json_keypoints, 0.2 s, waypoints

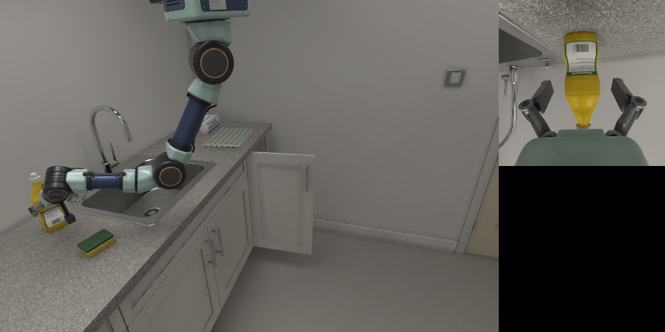R 390 459 1021, 77 13 -63, -17 99 0, 96. Base. Camera -700 521 1531, 66 -60 -44, -70 -71 -7
{"arm": {"points": [297.9, 443.3, 1096.6, 399.5, 401.8, 1021.1, 380.2, 516.1, 1021.3]}, "base": [0.0, 0.0, 0.000]}

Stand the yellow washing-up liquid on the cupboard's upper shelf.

{"arm": {"points": [328.7, 446.4, 1092.7, 431.0, 406.6, 1017.1, 409.7, 520.7, 1017.3]}, "base": [0.0, -0.1, 0.000]}
